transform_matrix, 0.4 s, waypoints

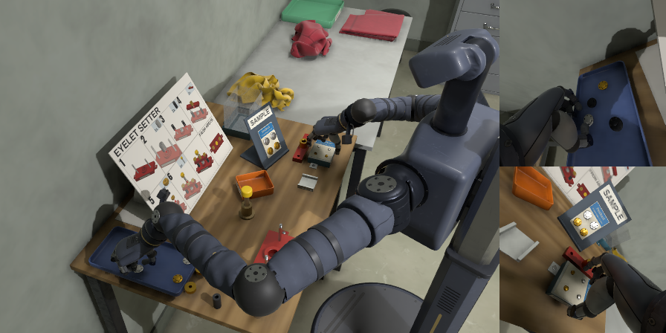R 429 -121 39, 8 -18 -98, 95 31 2, 54, tips 15 -1 124, 15 93 125, 6 44 72, -10 41 63, -22 39 57. L 526 575 22, 0 0 -100, -69 -72 0, 16, tips 17 -25 107, 18 -69 108, 6 -43 74, -10 -40 66, -21 -39 59. Base. Camera -163 919 1004, 49 -56 -67, -75 -66 0
right matrix: -0.300 0.950 0.084 0.429 0.932 0.311 -0.184 -0.121 -0.201 0.023 -0.979 0.039; gripper: 0.054; thumb: 0.015 -0.001 0.124; index: 0.015 0.093 0.125; middle: 0.006 0.044 0.072; ring: -0.010 0.041 0.063; little: -0.022 0.039 0.057
left matrix: 0.720 -0.694 0.001 0.526 -0.694 -0.720 -0.003 0.575 0.003 0.001 -1.000 0.022; gripper: 0.016; thumb: 0.017 -0.025 0.107; index: 0.018 -0.069 0.108; middle: 0.006 -0.043 0.074; ring: -0.010 -0.040 0.066; little: -0.021 -0.039 0.059
base: 0.000 0.000 0.000

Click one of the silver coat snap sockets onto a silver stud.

right matrix: -0.300 0.950 0.084 0.429 0.932 0.311 -0.184 -0.121 -0.201 0.023 -0.979 0.045; gripper: 0.053; thumb: 0.015 0.000 0.124; middle: 0.006 0.044 0.074; ring: -0.010 0.041 0.066; little: -0.022 0.039 0.059
left index: 0.018 -0.068 0.108; middle: 0.006 -0.044 0.073; ring: -0.010 -0.040 0.065
